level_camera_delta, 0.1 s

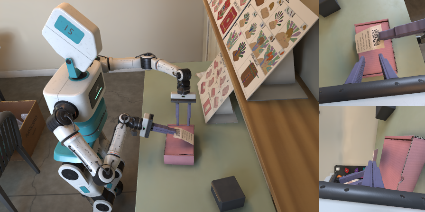R 16 1028 1078, 96 26 -10, -26 97 3, 0. L 69 1028 1140, -4 93 -37, -99 0 11, 44. Base. Camera 1171, -3 62 78, 100 6 0

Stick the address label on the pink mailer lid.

R495509501500500500499 L500500500
